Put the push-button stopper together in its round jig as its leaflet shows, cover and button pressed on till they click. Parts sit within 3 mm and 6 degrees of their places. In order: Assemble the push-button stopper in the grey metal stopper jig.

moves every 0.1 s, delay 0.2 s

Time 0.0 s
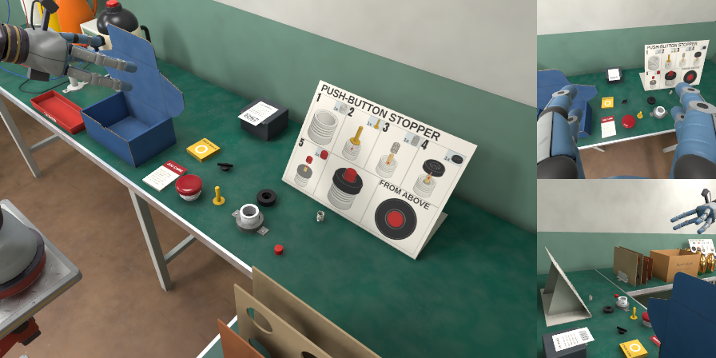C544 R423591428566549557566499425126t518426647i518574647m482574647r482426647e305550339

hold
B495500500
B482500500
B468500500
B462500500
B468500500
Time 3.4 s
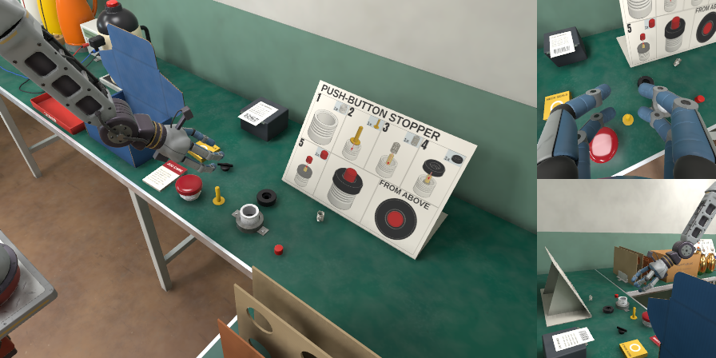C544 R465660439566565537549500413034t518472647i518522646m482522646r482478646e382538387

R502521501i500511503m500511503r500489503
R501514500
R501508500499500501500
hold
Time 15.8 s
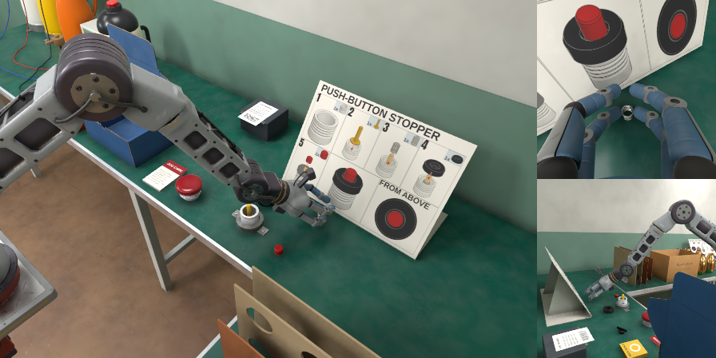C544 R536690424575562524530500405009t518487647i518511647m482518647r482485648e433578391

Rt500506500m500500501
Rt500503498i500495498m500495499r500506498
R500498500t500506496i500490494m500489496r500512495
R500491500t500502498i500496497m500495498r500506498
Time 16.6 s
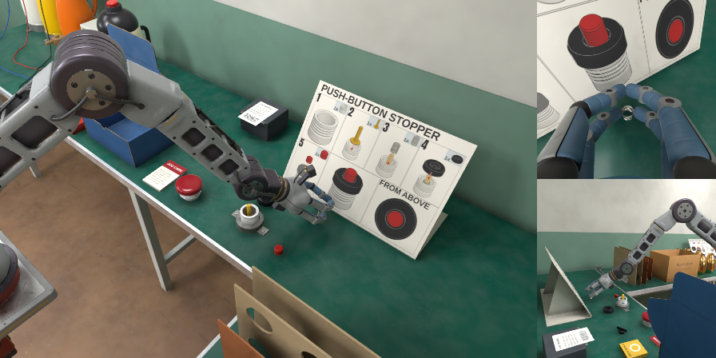C544 R536687424575562524530500405000t518493646i518506646m482517646r482486646e431575390

R473460498500498500500
R459471498
R451485498500498500500
R446495498500497500500
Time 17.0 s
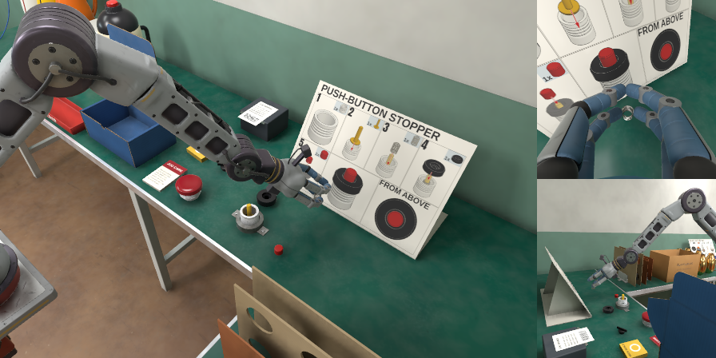C544 R530671423574562525532500405000t518493646i518506646m482517646r482486646e422563388

R446499496
R450501497500498500500
R455503498499498500500
R462505498
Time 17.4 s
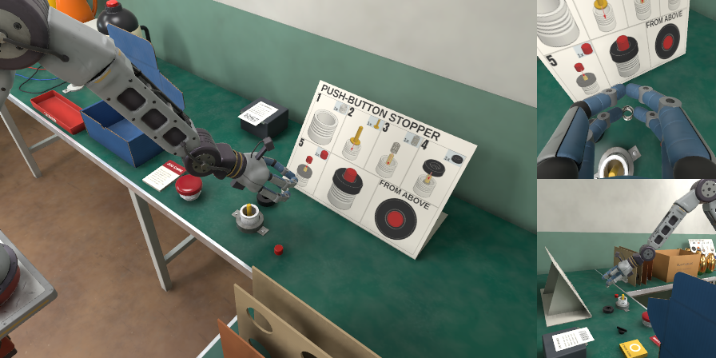C544 R509666422574562528535500406000t518493646i518506646m482517646r482486646e410552386

R470507498500499501500
R481509499
R489510499
R495507500
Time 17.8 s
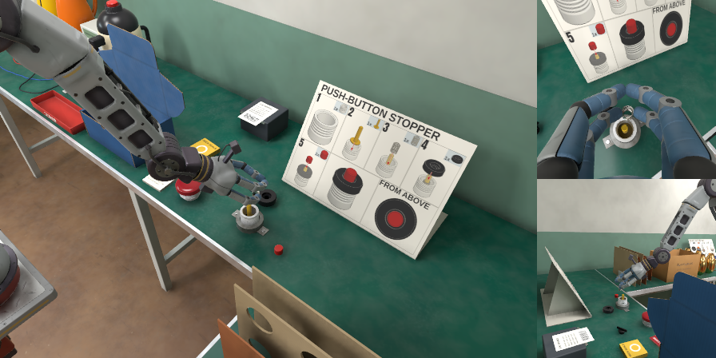C544 R492668421573562529537500407000t518493646i518506646m482517646r482486646e403548386

hold
R500500500
hold
hold
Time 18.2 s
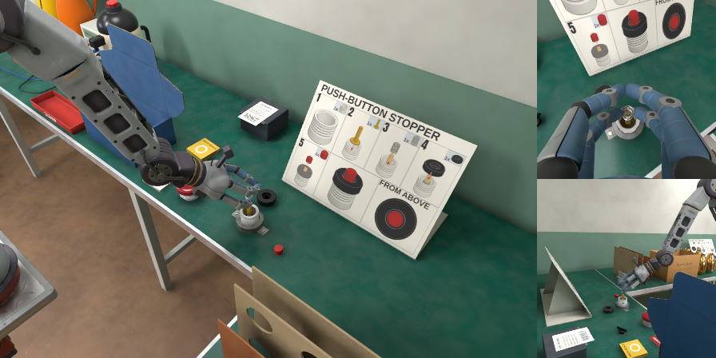C544 R489671421573562529537500407000t518493646i518506646m482517646r482486646e404548386

R500502500
R500505501
R500506501
R500506500
R500505500
R500506500
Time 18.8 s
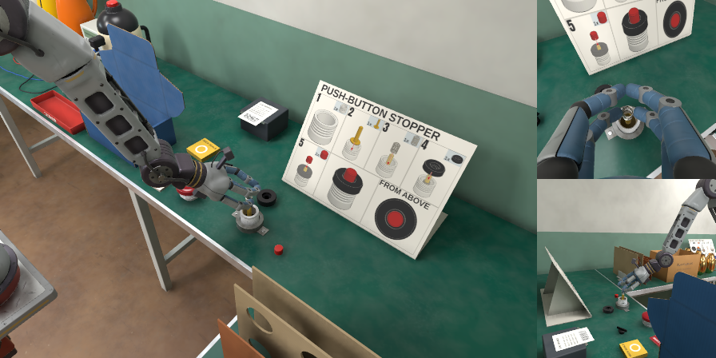C544 R489672421573562529537500407000t518493646i518506646m482517646r482486646e405549387

R500505500
R500505500
R500505500
R500506500
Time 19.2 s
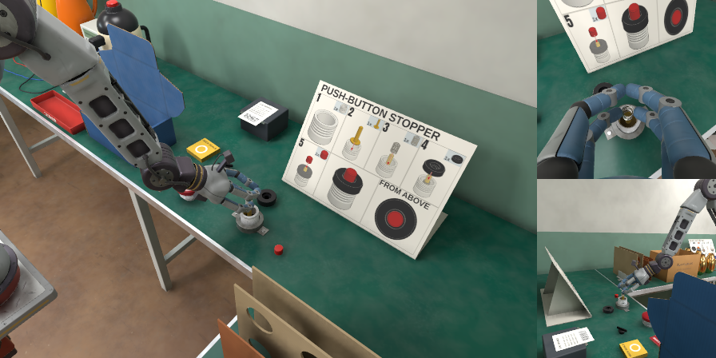C544 R489675421573562529537500407000t518493646i518506646m482517646r482486646e407550388

R500506500
R500506500
R500505500
R500505500
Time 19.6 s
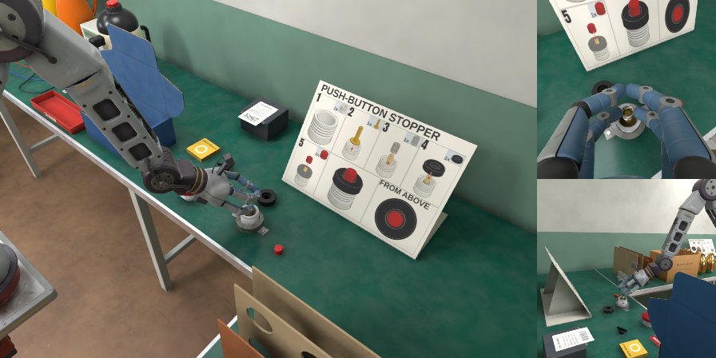C544 R489677421573562529537500407000t518493646i518506646m482517646r482486646e408552388

R500506500
R500506500
R500505500
R500505500
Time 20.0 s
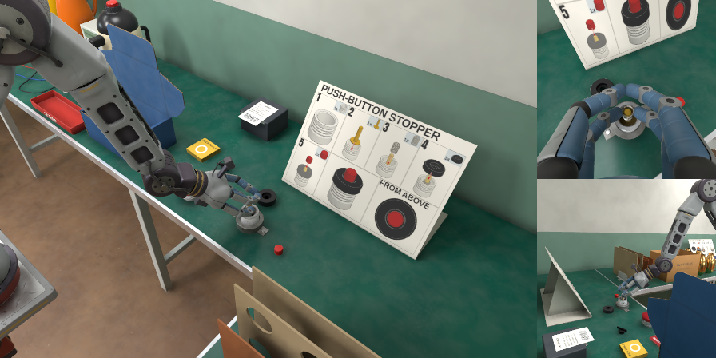C544 R489679421573562529537500407000t518493646i518506646m482517646r482486646e410553389

hold
hold
hold
Rt500500499i500498499m500496499r500504499
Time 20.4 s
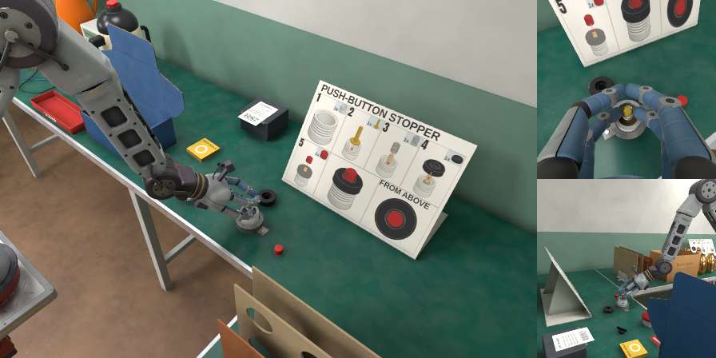C544 R489681421573562529537500407000t518493646i518506646m482517646r482486646e411555390

Rt500494500i500506500m500500499r500499499
Rt500487500i500514500m500504500r500493500
Rt500486501i500516501m500505500r500492500
Rm500505501r500492501
Rm500503500r500496500
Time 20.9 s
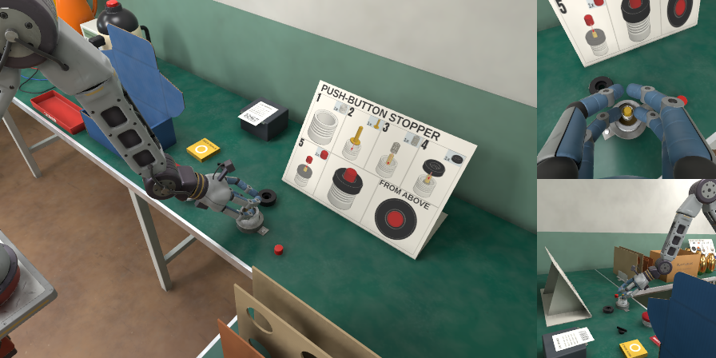C544 R489681421573562529537500407007t518487646i518511646m482518646r482484646e411555390

hold
hold
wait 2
R500493500t500497500i500504500m500503500r500497500
R501485502t500493500i500507500m500507500r500493500
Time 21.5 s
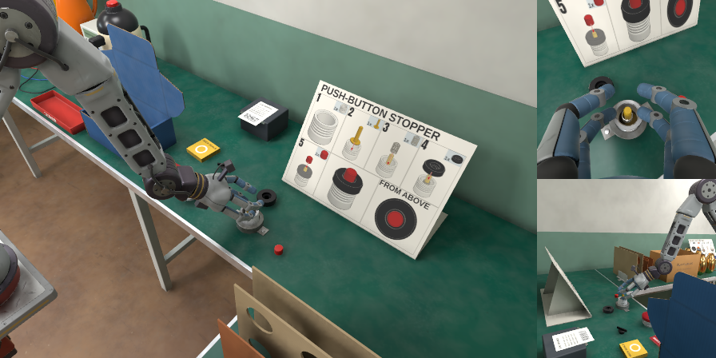C544 R489681421573562529537500407029t518477647i518522647m482523646r482477646e411555390

R505480509499498502500t500490500i500510500m500510500r500490500
R511481518498496504500t500489500i500511500m500511500r500489500
R517486528497494506500t500489500i500512500m500511500r500489500
R521494534496493507500t500489500i500512500m500512500r500488500
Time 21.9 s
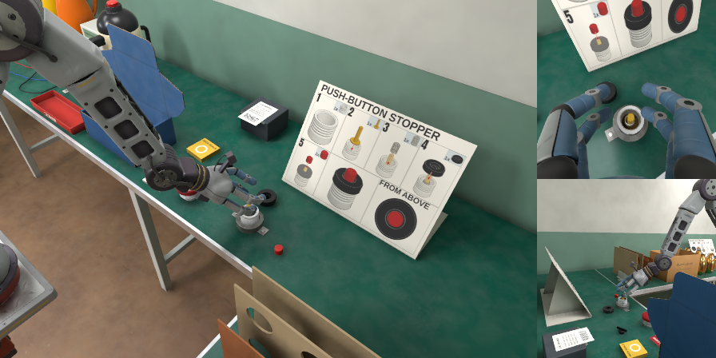C544 R491675423571564530539500408045t518469647i518530647m482530647r482470646e408552389

R521505534496493507500t500489500i500512500m500512500r500488500
R518512529497493506500
R512518520498495504500
R507520512499497503500
